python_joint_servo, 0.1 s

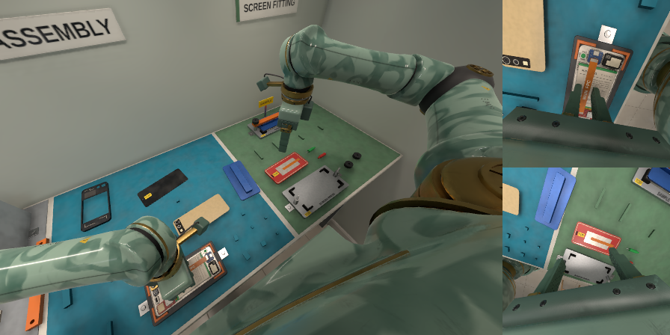R joints 87 73 -71 123 133 -122 -125, 403 -334 999, 1 0 -100, 61 -79 1, 80. L joints 84 22 -103 131 99 -103 54, 287 53 852, 1 -1 -100, -100 -1 -1, 19. Torso joints 298. Base. Camera 145 -42 1328, 52 -35 -78, -55 -83 0
right.servo_j([1.520, 1.266, -1.233, 2.144, 2.322, -2.133, -2.190])
right.gripper.move(0.080)
left.servo_j([1.463, 0.382, -1.792, 2.280, 1.729, -1.797, 0.943])
left.gripper.move(0.019)
torso.move(0.298)
base.move(0.000, 0.000, 0.000)

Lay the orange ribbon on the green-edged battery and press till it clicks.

left.servo_j([1.477, 0.381, -1.787, 2.287, 1.746, -1.799, 0.948])
